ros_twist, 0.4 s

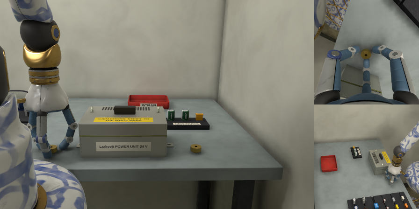R 335 99 15, 0 0 -100, 94 35 0, 35, tips 0 -28 147, 21 12 147, -22 13 147. Base. Camera -151 -278 274, 93 25 -26, 26 -97 2

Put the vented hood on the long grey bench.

twist: {linear: {x: 0.007, y: -0.009, z: 0.085}, angular: {x: 0.00, y: 0.00, z: -0.01}}
gripper: {position: 0.035}
thumb: {thumb_x: 0.000, thumb_y: 0.006, thumb_z: 0.000}
index: {index_x: 0.000, index_y: 0.000, index_z: 0.000}
middle: {middle_x: 0.000, middle_y: 0.000, middle_z: 0.000}
cmd_vel: {linear: {x: 0.000, y: 0.000}, angular: {z: 0.000}}
